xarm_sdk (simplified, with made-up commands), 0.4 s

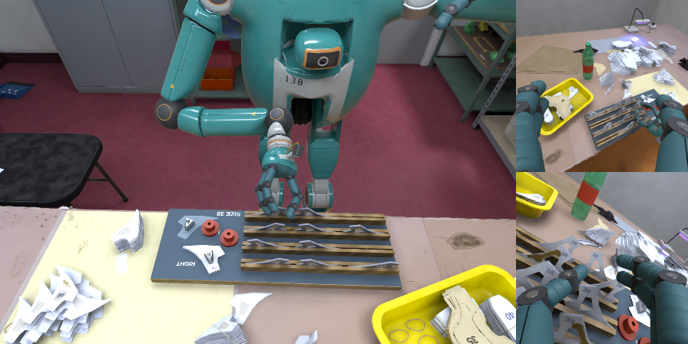R 463 -74 129, 96 3 -27, 18 -81 56, 34, tips 0 -26 146, 12 25 147, -12 25 147. L 405 221 497, 76 -41 -50, -44 -90 7, 126, tips 0 75 145, 12 -74 147, -12 -74 147. Base. Camera 881 -97 716, -67 -4 -74, -5 100 -1
right.set_servo_cartesian([463.0, -74.3, 129.4, 115.6, -51.8, 71.3])
right.set_gripper_position(229)
right.move_thumb(0.0, -25.9, 145.7)
right.move_index(11.5, 25.1, 146.6)
right.move_middle(-11.5, 25.1, 147.1)
left.set_servo_cartesian([404.7, 221.0, 496.6, 171.5, -59.9, -18.7])
left.set_gripper_position(850)
left.move_thumb(0.0, 75.2, 145.4)
left.move_index(11.5, -74.1, 146.5)
left.move_middle(-11.5, -74.1, 146.5)
base.move(0.0, 0.0, 0.0)

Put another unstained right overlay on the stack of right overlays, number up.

right.set_servo_cartesian([456.9, -81.3, 105.9, 116.8, -51.0, 70.3])
right.move_thumb(0.0, -25.8, 145.6)
right.move_index(11.5, 25.2, 146.5)
right.move_middle(-11.5, 25.2, 147.0)
left.set_servo_cartesian([404.7, 221.0, 496.5, 171.5, -59.9, -18.7])
